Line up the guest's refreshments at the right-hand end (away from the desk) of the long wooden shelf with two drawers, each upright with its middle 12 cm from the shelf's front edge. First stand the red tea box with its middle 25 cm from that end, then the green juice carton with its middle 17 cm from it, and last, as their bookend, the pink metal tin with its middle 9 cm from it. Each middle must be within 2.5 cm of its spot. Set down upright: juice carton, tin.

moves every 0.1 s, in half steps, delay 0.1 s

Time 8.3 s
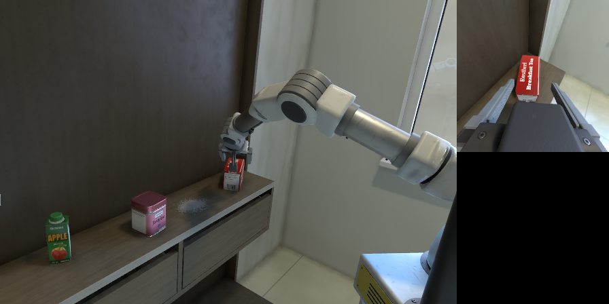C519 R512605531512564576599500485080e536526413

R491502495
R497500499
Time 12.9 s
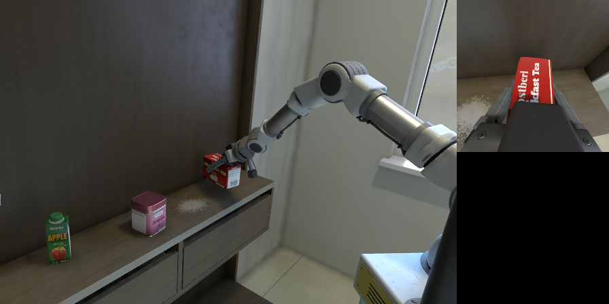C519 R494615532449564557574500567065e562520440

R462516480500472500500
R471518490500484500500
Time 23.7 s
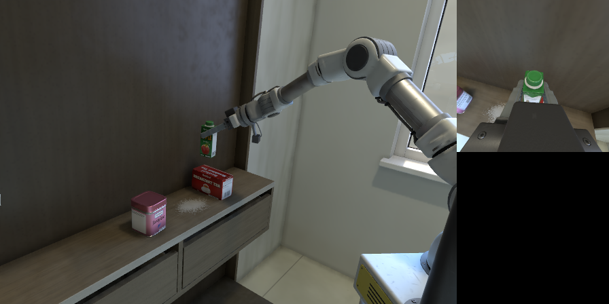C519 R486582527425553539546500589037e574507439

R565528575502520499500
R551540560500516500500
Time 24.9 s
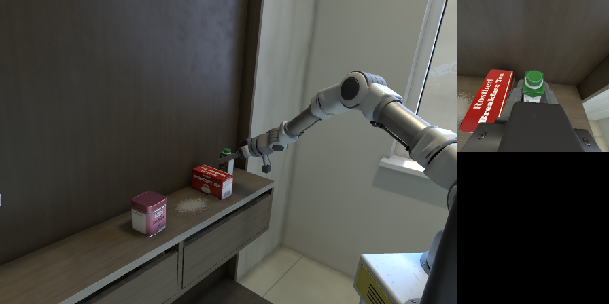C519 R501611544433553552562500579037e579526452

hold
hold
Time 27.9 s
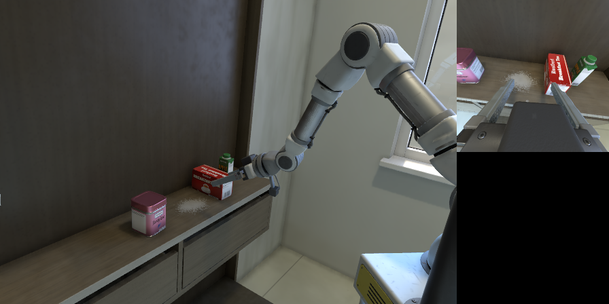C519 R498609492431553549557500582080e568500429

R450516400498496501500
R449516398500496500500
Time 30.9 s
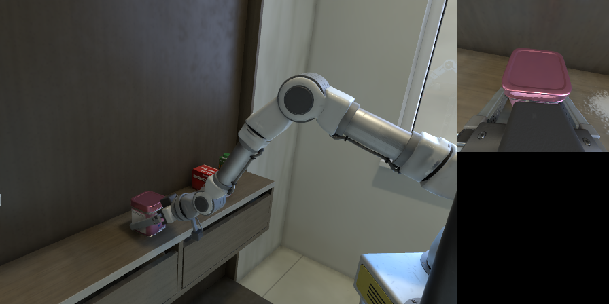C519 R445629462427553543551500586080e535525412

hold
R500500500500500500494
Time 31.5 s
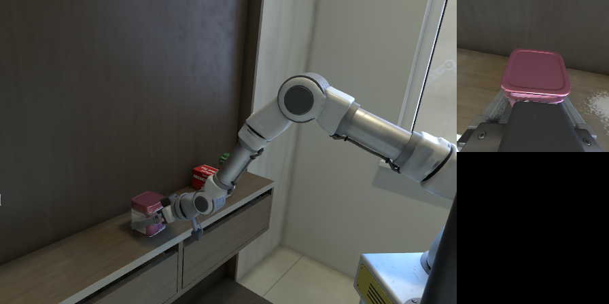C519 R445629462427553543551500586073e535525412

hold
hold
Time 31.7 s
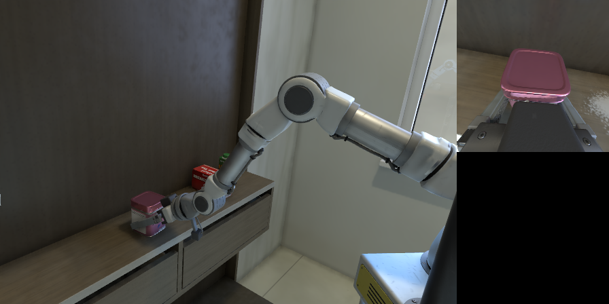C519 R445629462427553543551500586073e535525412

hold
R503482501
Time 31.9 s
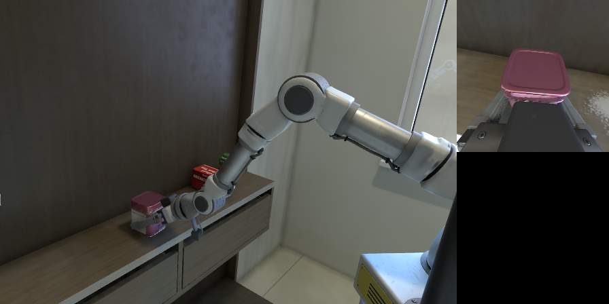C519 R445629462427553543551500586073e535525412

R505462506
R516442524
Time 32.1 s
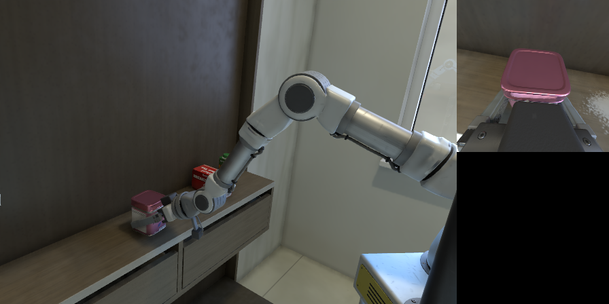C519 R446627462427553543551500586073e536524412

R529436542
R544434561
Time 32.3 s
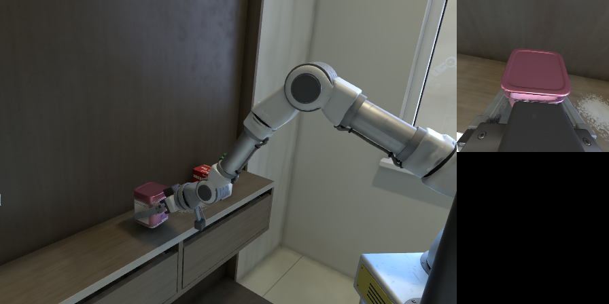C519 R448621465427553543551500586073e538520412

R553440574498502501500
R560446584500504500500
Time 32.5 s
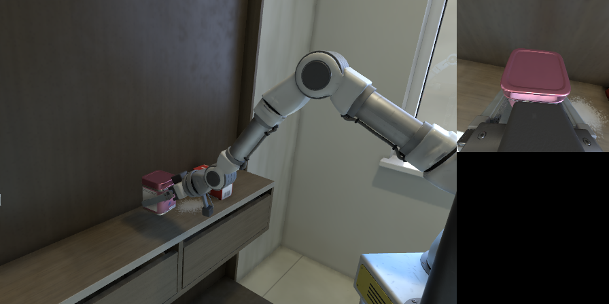C519 R453614472427553544551500586073e543515416

R563452585
R562454588500502500500
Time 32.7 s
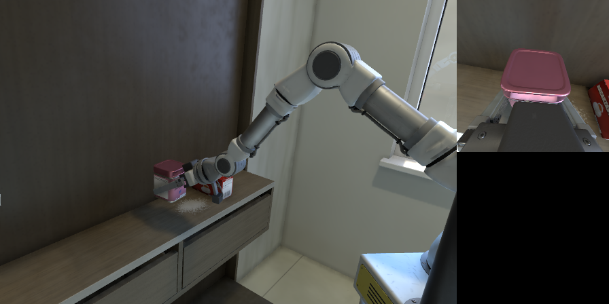C519 R459609480428553545552500585073e550510421

R565456591500504500500
R565456589
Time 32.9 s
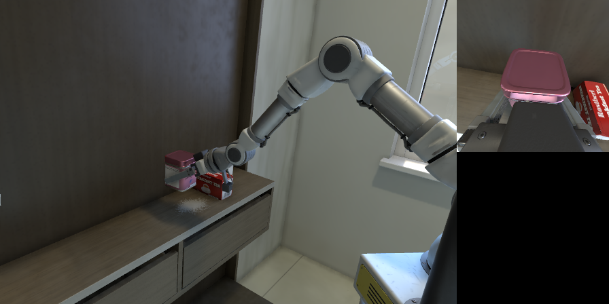C519 R466604490428553545553500585073e557508427

R564458587500502500500
R566458592498504501500
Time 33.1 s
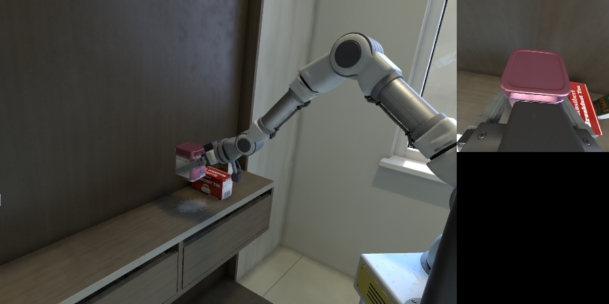C519 R473600499429553546554499584073e564506432

R565458589
R565460589500502500500
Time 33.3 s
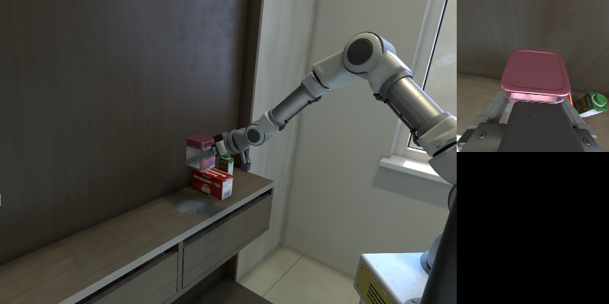C519 R479595508429553547555500583073e573505437

R565464591501502502500
R565470589501504502500
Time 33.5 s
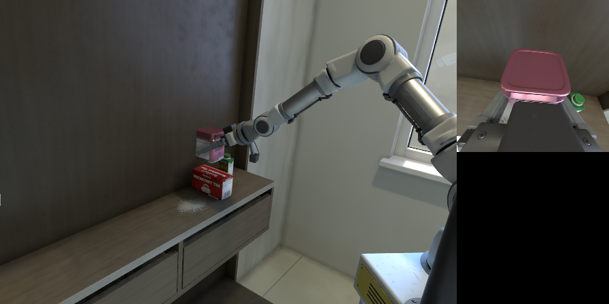C519 R486591517430553547556500583073e582506443

R567474594
R567480594500502500500
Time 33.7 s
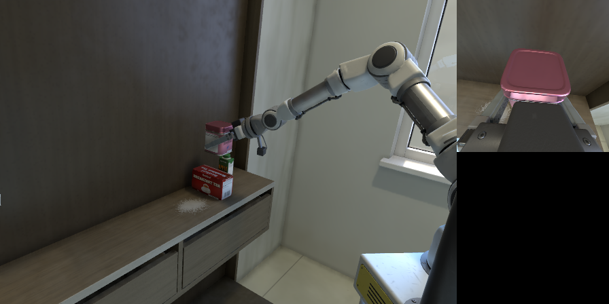C519 R493588527430553548557500582073e592510448

R570488595500504500500
R571494597
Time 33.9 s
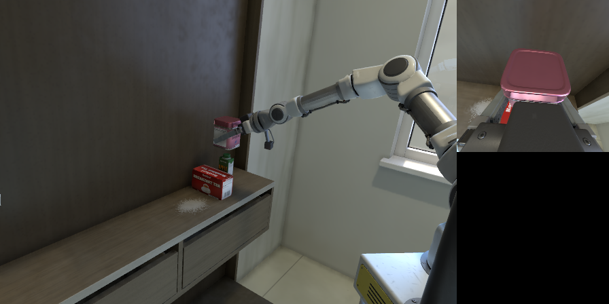C519 R500587537431553549558500582073e602517454

R566502592501502502500
R561518582501504502500
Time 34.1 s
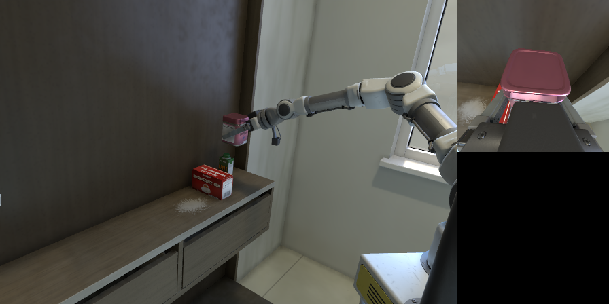C519 R507586547432553550559500581073e610526458

R547532566
R533556551
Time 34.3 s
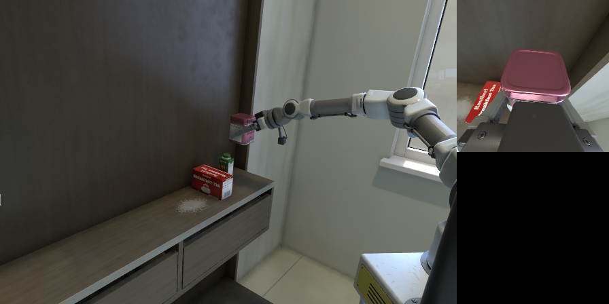C519 R513589555432553551560500580073e614536461

R523578540500502500500e494582512
R506596526500504500500e484582508
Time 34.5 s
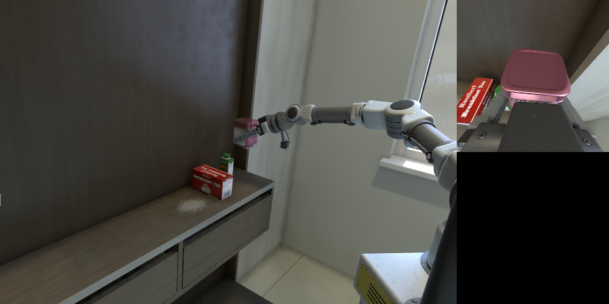C519 R517595560432553551560500580073e614544463

R494608516
R482604504
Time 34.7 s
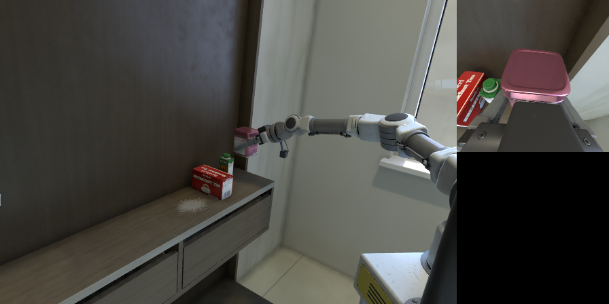C519 R517606562433553551561500579073e613553464

R477588498501502502500
R480562496
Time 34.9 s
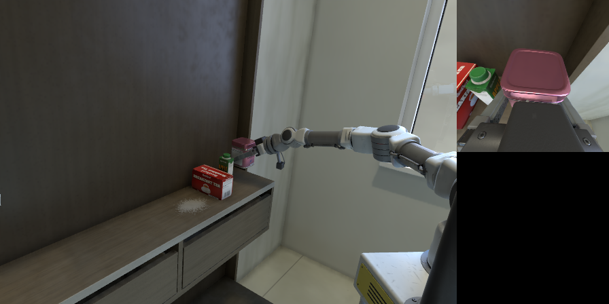C519 R515616563433553552561500579073e610561464

R489540496
R496518497
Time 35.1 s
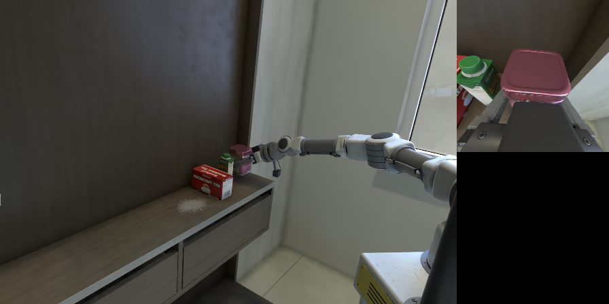C519 R513622562433552552562500579073e607566463

R497510499
hold
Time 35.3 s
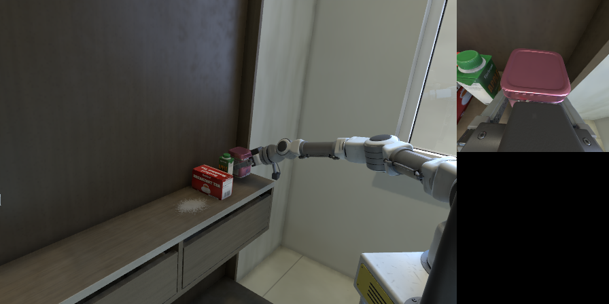C519 R513624562433553552562500579073e606568463

hold
hold
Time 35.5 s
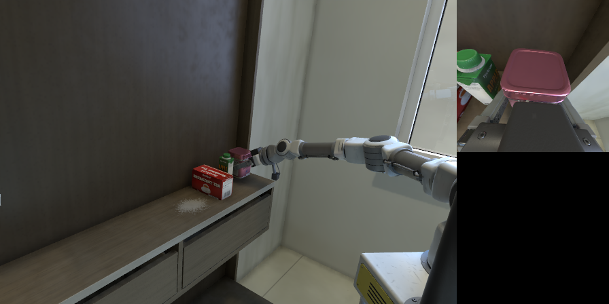C519 R513624562433553552562500579073e605568463

hold
hold
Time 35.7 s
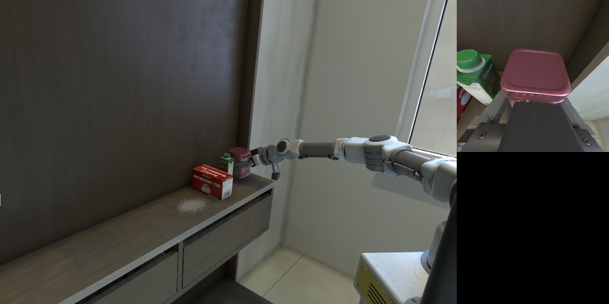C519 R513624562433553552562500579073e605568463

R500512500
R500526500
